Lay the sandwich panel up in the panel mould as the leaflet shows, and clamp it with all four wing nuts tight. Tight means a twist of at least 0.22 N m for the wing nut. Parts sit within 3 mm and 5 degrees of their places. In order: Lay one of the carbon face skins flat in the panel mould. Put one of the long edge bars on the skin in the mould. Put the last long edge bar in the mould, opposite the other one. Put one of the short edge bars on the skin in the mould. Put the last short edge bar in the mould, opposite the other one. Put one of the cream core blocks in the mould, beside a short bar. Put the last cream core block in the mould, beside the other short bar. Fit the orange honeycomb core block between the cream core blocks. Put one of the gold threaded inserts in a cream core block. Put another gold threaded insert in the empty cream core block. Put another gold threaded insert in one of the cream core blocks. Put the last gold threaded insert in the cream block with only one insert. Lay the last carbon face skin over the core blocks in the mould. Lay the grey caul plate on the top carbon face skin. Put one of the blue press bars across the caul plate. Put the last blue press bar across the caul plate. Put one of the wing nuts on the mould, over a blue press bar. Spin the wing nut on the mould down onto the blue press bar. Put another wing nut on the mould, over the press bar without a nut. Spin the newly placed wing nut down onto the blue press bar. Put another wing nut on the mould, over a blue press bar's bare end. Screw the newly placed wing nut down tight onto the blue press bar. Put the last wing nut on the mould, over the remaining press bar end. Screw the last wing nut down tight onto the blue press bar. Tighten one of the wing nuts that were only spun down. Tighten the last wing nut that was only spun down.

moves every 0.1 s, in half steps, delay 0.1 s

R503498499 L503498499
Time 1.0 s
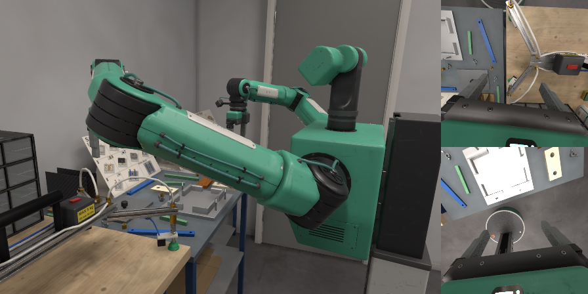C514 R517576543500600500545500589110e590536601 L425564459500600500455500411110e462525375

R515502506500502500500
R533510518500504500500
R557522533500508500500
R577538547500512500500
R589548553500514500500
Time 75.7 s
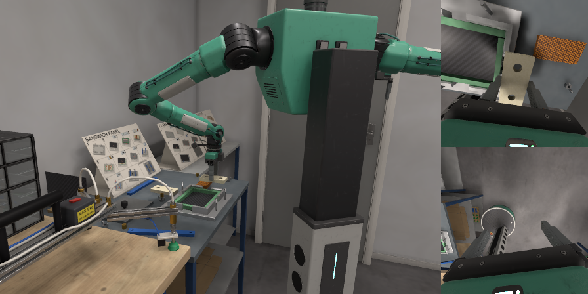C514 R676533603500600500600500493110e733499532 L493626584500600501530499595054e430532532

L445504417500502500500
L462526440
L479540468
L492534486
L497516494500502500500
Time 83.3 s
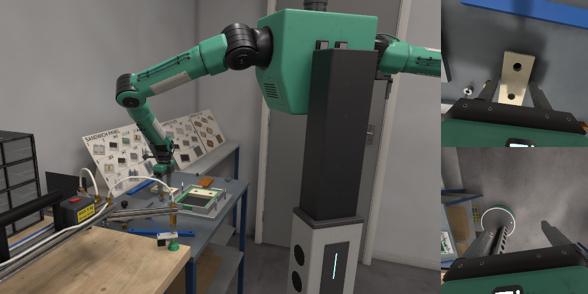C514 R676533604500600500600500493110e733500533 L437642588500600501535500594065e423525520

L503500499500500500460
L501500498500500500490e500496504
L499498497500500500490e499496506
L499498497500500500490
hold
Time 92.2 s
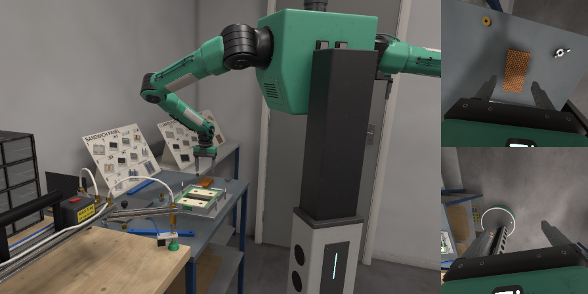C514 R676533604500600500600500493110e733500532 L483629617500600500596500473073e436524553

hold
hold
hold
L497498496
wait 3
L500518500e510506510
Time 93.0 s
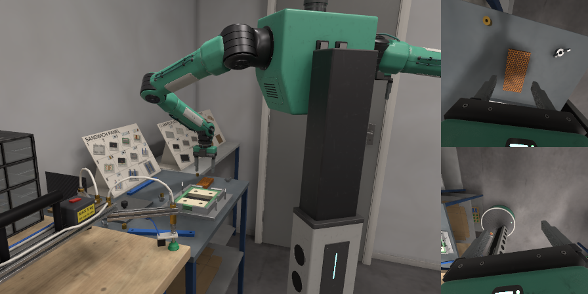C514 R676533604500600500600500493110e733500532 L483629616500600500596500473073e436524553

L504538500
L505552498498500499500
L501552498
L499540497
L499526497
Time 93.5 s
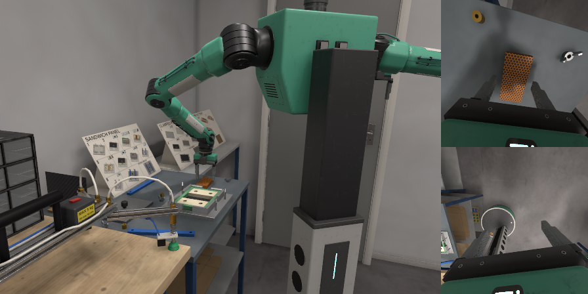C514 R676533604500600500600500493110e733499532 L484640617500600499596499473073e440529555

L499512497
hold
hold
L498498499500498500460
L498498499500498500460
L499498497500500500460
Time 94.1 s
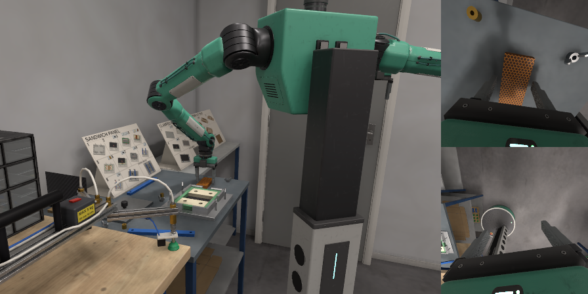C514 R676533604500600500600500493110e733499532 L484642617500600499596500474070e442531555

L499498497500500500490
L499498497502500501490
L499498497503500499490
L499500497
hold
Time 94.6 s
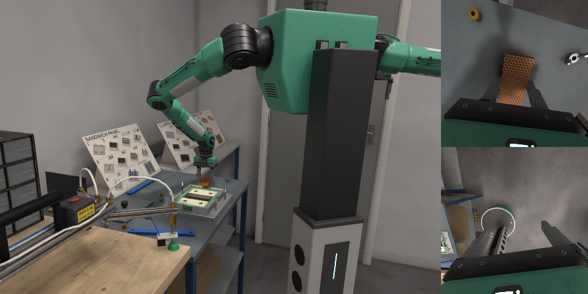C514 R676533604500600500600500493110e733499532 L484642617500600500596500474054e442531555

L501500498500500500500
hold
L499500497500500500500
hold
hold
L498474499
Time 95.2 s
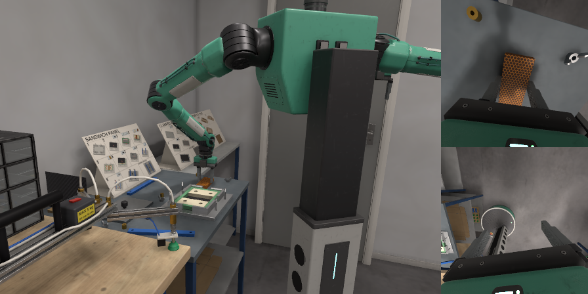C514 R676533604500600500600500493110e733499532 L484642617500600500596500474054e442531555

L497448496
L497422489500494500500
L498414474500484500500e461452479
L496430445500462500500
L492462416498442499500
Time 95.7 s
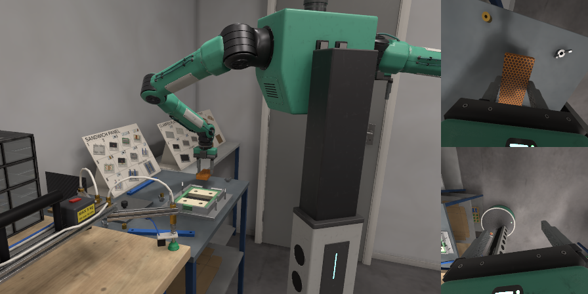C514 R676533604500600500600500493110e733500532 L483628615500600500598500479054e435523552

L490490397498430499500
L491504392498426499500
L492510393498426499500
L492512393498424499500e475502425
L492512393497424501500
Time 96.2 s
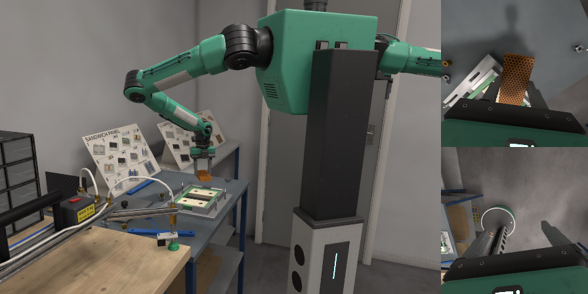C514 R676533603500600500600500493110e733500533 L481624590501600500592499539054e425522532

L491510395497426501500
L491512395499426502500
L491516399500430500500
L493520421500446500500
L497522448498464499500
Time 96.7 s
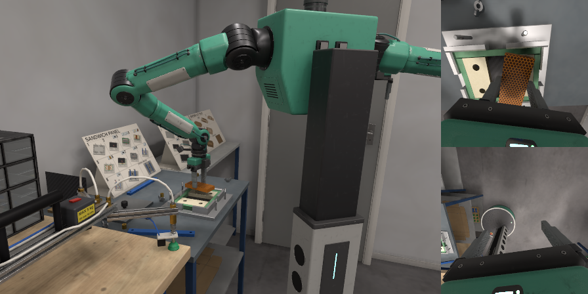C514 R676533604500600500600500493110e733500533 L478628563500600500548500588054e420522511

L498518474498482499500
L499512493500494500500
L501508498e501502510
L501504498
hold
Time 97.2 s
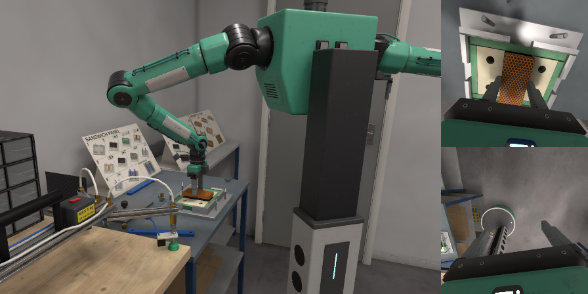C514 R676533604500600500600500493110e733500533 L478633556501600500532500595054e420523508

hold
L499500497501498503500
L500502496502498508500
L502504496504498509500
L501504498
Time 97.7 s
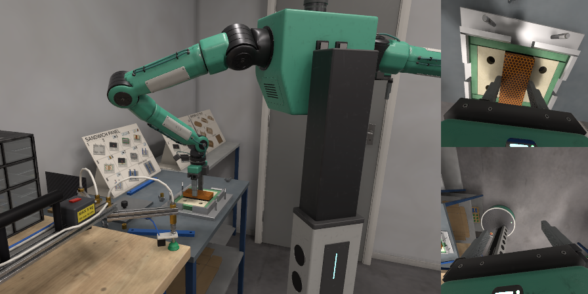C514 R676533604500600500600500493110e733500533 L478633556498600500531500595054e420524508

L501506498
L502506496
L502508496
L502508496
L499510497
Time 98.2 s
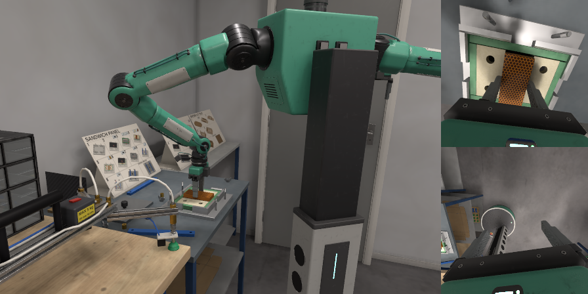C514 R676533604500600500600500493110e733500533 L478634556497600502531499595054e421525508

L499512497499500497500
L498512499498500495500
L498510499498500495500
L499510497
L499508497
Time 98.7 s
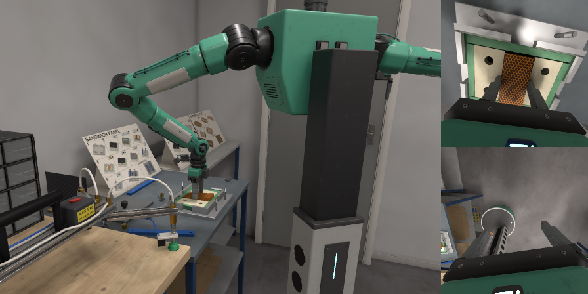C514 R676533604500600500600500493110e733500533 L478636556501600500531500595054e421525509

L499500497500500500500
hold
hold
hold
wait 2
L501498498502502501500
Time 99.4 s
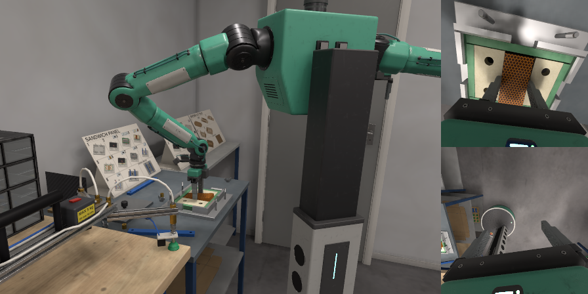C514 R676533604500600500600500493110e733500533 L478637556501600500531500595054e421525508

L501498498502502501510
L499498497500500500509
hold
hold
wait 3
L515496494498500495500
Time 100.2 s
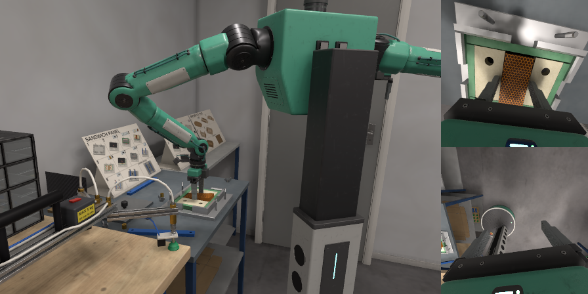C514 R676533604500600500600500493110e733500533 L478636556501600500531500595063e421525508

L531494490497500489500
L539494487497502485500
L534496487497502485500
L521498491
L507498495
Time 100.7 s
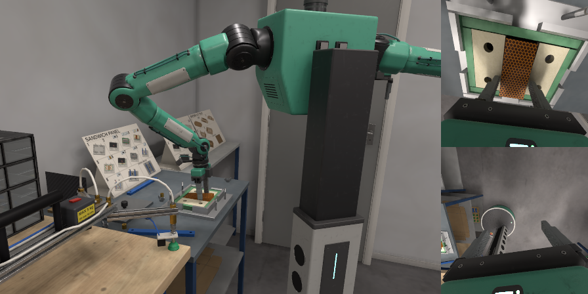C514 R676533604500600500600500493110e733500533 L485635553511599497532499595063e421526508

hold
L499498497500500500460
L501500498500500500460
L501500498500500500460
L499500497500500500490
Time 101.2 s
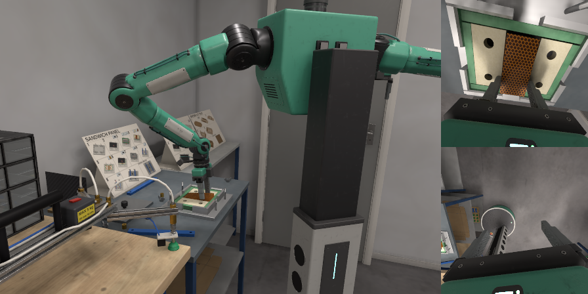C514 R676533604500600500600500493110e733500533 L486635553511599497532499595054e421526508

L499500497500500500490
L499500497500500500490
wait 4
L498498499
L496498498499500497500
L496498500
L496498500500500500500
L496500500501500503500
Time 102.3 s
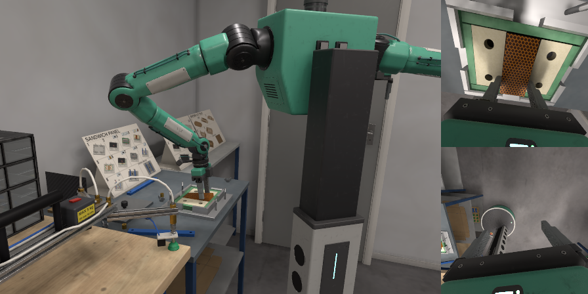C514 R676533604500600500600500493110e733500533 L485635553512599497532499595054e421525508

L497504501502500505500
L500506500503500506500
L501506498503500506500
L500506496503500506500
L500504496502500505500
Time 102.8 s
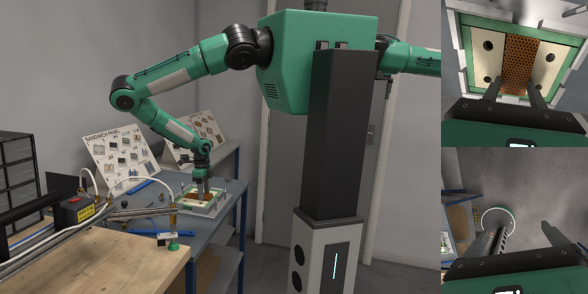C514 R676533604500600500600500493110e733500533 L485636554506600499532499595054e422527509

L501504498501500503500
L501502498
L501500498500500500500
hold
hold
L501500498500500500510
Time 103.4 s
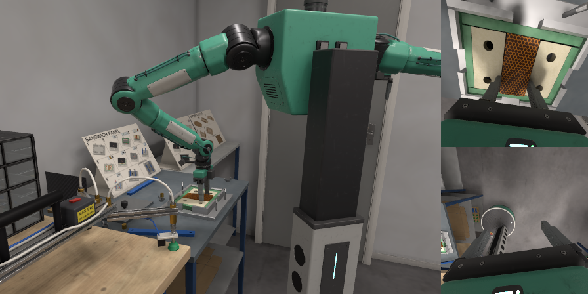C514 R676533604500600500600500493110e733500533 L485637554504600499532499595054e422528509

L499500497500500500509
L499498497
hold
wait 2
L499476502
L499454511500502500496e489474503
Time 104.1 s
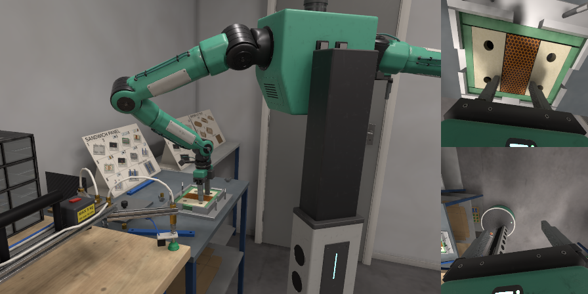C514 R676533604500600500600500493110e733500533 L485637553504600499532499595063e422528509

L492458544502510501500
L486478579502518501496
L484492601502520501500
L483498607502520501496e514506569
L484500605502522501500
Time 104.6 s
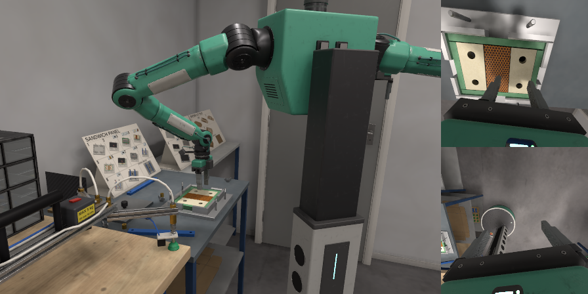C514 R676533604500600500600500493110e733500533 L483629568503600500542499591055e422525516

L484498605501522503497
L483498602501522503500
L483498602502522501496
L483498602502522501500e528502570
L482498604504520502496e531500572
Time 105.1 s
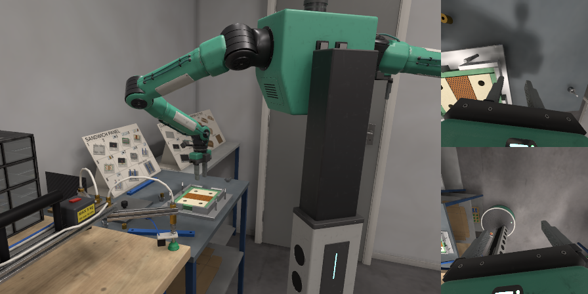C514 R676533604500600500600500493110e733500533 L478629599502600499561499579044e429527537

L484498605504520502500
L483498602501522503497
L482496604501522503500
L482496604502522501496
L483498602504520502500
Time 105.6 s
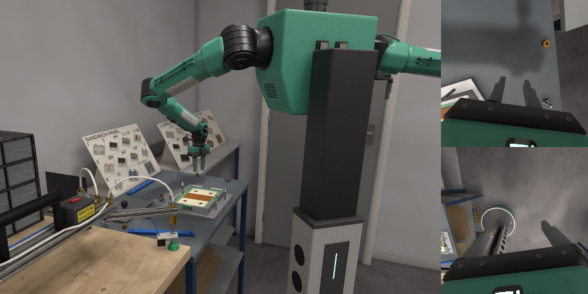C514 R676533604500600500600500493110e733500533 L475629624501600500574500567037e438528552

L483502598503520504500
L487508577501516503500
L491510554502512501500
L494508524
L497502505
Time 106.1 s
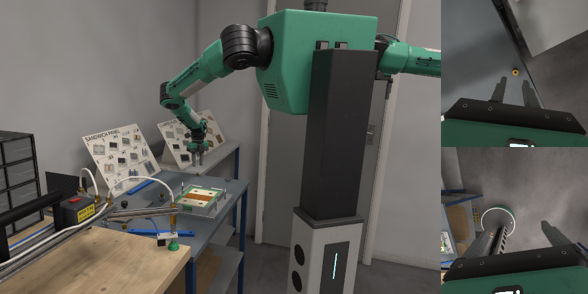C514 R676533604500600500600500493110e733500532 L472631647500600500584500555033e452531567

hold
hold
L498516495
L500534491
L500546491
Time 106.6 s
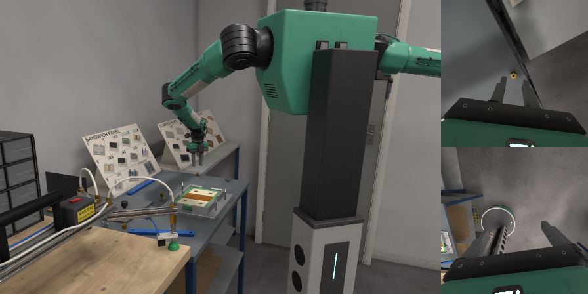C514 R676533604500600500600500493110e733500532 L471632648500600501584500554033e454532568

L498544495
L500534496
L499522497
L498510499
hold
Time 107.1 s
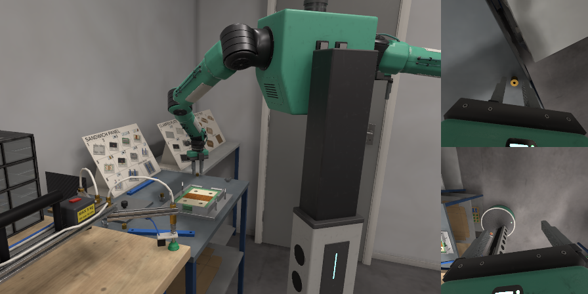C514 R676533604500600500600500493110e733500532 L471642647500600500584500554033e459538568

hold
L499498497500500500467
hold
hold
hold
